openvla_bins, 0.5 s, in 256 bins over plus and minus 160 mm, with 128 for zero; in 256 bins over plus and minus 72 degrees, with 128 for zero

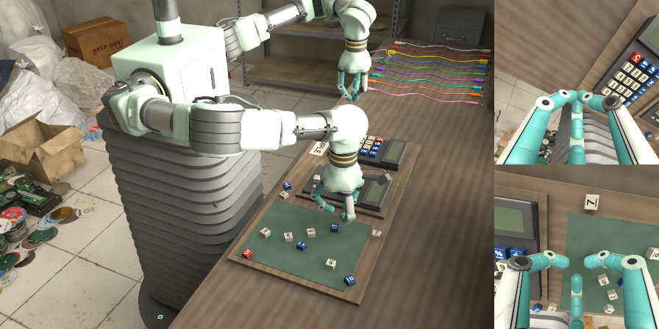R 215 113 1036, 8 82 57, -76 42 -49, 26, tips 0 -21 133, 18 10 133, -18 11 133. L 318 -206 1347, 7 82 57, 54 45 -71, 0, tips 0 9 146, 6 -3 147, -6 -3 147. Base. Camera 744, -8 -82 -57

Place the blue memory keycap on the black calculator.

126 131 127 128 128 128 45 128 128 128 128 128 128 128 128 128 128 128 128 128 128 128 1 128 128 128 128 128 128 128 128 128 128 128 128
